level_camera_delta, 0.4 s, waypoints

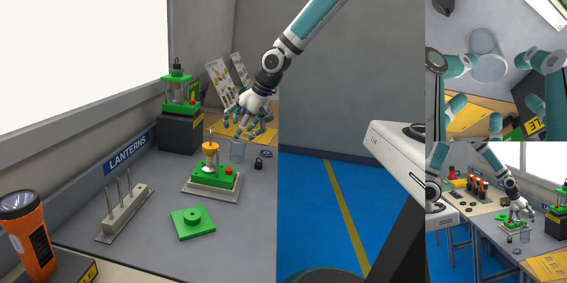R 112 301 749, -29 93 21, -76 -36 54, 78, tips 0 -47 146, 45 -15 147, 27 38 147, -28 38 147, -44 -15 147. Camera 428, 2 43 90, 100 -5 0

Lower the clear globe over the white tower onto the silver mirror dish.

R502558502500500500501t500500500i500500500m500500500r501500500l500500500
